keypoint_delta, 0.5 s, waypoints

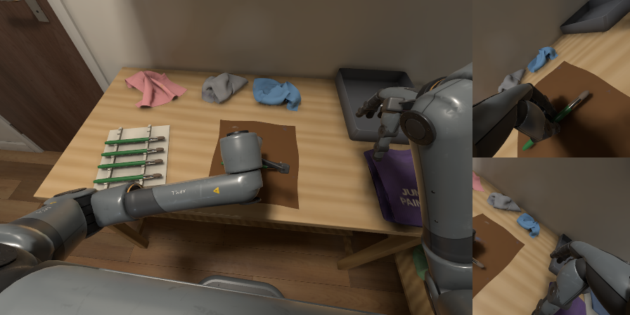R 285 342 304, 0 100 0, 14 0 99, 96, tips 17 -13 122, 29 106 123, 6 107 125, -18 107 121. L 45 522 343, 0 100 0, -18 0 -98, 8, tips 17 -34 124, 25 -58 125, 6 -59 125, -13 -55 121. Base. Head 8 55. Camera 549, 0 82 57, 100 0 0

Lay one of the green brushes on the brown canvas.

R500500500 L500506501502500508499500492t501491498i500506498m500501500r500502499 B500500500
